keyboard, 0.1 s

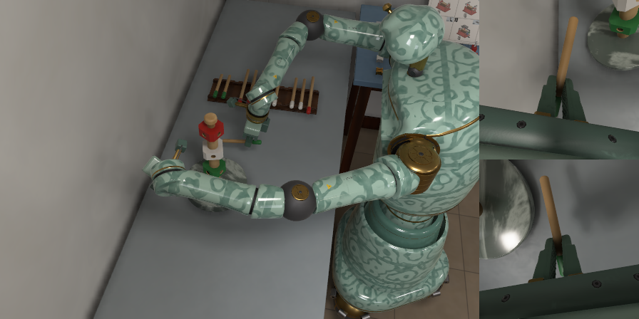R 19 1144 1015, -17 98 4, 22 0 98, 10. L -216 1000 768, -24 75 62, 76 54 -35, 10. Base. Camera 1232, -1 77 63, 100 1 0

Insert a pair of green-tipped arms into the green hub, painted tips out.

R> a2 r2 s1 k1 q10 j1 x10 L> d4 f22 w2 e2 j2 x10
